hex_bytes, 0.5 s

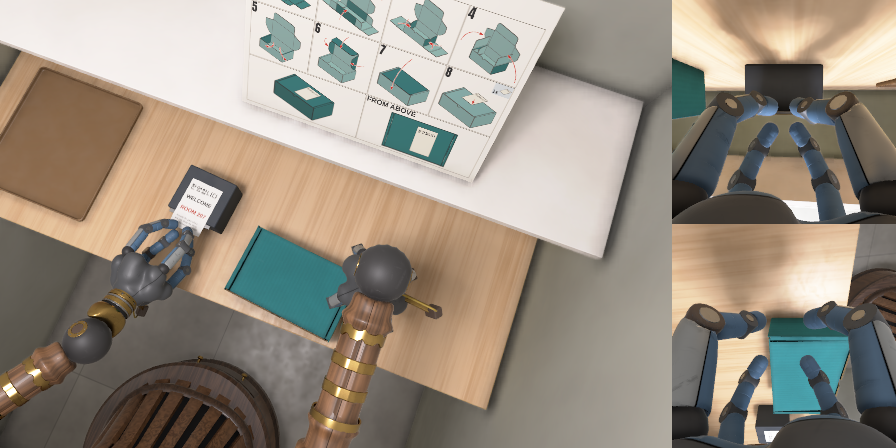R 64 982 90, 0 100 0, -95 0 -32, 66, tips 0 -42 179, 44 0 179, 0 44 179, -44 0 179. L -348 1051 217, 38 47 79, -78 62 0, 28, tips 0 23 179, 24 0 179, 0 -24 179, -24 0 179. Base. Camera 1134, 0 97 22, 100 0 0

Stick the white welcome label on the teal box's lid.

800800800800800800DAC80089F80174580080380073F8038C18008037CE7CD8CB8057F6801DBC800800800800800800800800800800800800800800800
